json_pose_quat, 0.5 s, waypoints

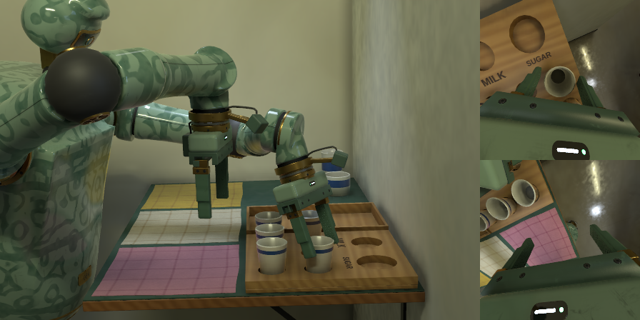R 457 -106 167, 0 0 -100, 0 -100 0, 110. L 625 -25 69, 32 -14 -94, -42 -91 -1, 70. Base. Camera 734 -1165 467, -21 96 -21, 98 20 -4
{"right": {"position": [0.457, -0.106, 0.167], "rotation": [0.000, 1.000, 0.000, -0.001], "gripper": 0.110}, "left": {"position": [0.625, -0.025, 0.069], "rotation": [0.035, 0.961, -0.210, 0.174], "gripper": 0.070}, "base": [0.000, 0.000, 0.000]}

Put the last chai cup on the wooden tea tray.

{"left": {"position": [0.607, 0.020, 0.125], "rotation": [0.033, 0.961, -0.211, 0.173], "gripper": 0.074}}
